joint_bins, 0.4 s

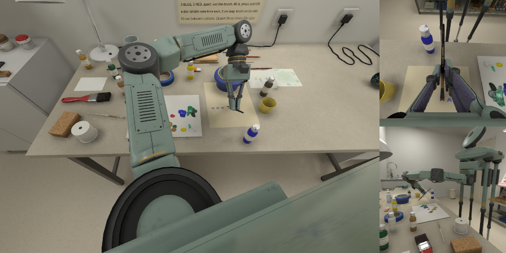R joints -2 99 95 83 42 105 113, 521 -320 89, -65 20 -73, 29 96 1, 8. Torso joints 568. Base. Head -20 57. Camera 222 -24 534, 51 -19 -84, -34 -94 0

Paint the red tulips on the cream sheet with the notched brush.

128 126 129 127 130 127 129 0 128 128 128 128 128 128
